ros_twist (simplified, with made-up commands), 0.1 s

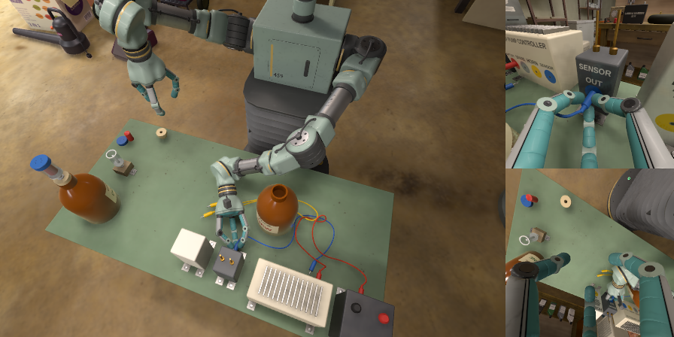R 409 -310 309, 0 0 -100, 0 100 0, 66, tips 0 -41 147, 35 20 146, -35 21 147. L 667 -1 52, 84 47 -26, 53 -70 48, 13, tips 0 12 145, 14 -9 145, -12 -9 147. Base. Camera 827 140 850, -46 -20 -86, -34 94 -3

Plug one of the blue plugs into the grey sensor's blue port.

right_twist: {linear: {x: 0.000, y: 0.000, z: 0.000}, angular: {x: 0.00, y: 0.00, z: 0.00}}
right_gripper: {position: 0.066}
right_thumb: {thumb_x: 0.000, thumb_y: 0.000, thumb_z: 0.000}
right_index: {index_x: 0.000, index_y: 0.000, index_z: 0.000}
right_middle: {middle_x: 0.000, middle_y: 0.000, middle_z: 0.000}
left_twist: {linear: {x: -0.084, y: -0.065, z: 0.063}, angular: {x: -0.05, y: 0.04, z: -0.08}}
left_gripper: {position: 0.017}
left_thumb: {thumb_x: 0.000, thumb_y: 0.000, thumb_z: 0.000}
left_index: {index_x: 0.011, index_y: -0.008, index_z: 0.006}
left_middle: {middle_x: 0.000, middle_y: 0.000, middle_z: 0.000}
cmd_vel: {linear: {x: 0.000, y: 0.000}, angular: {z: 0.00}}
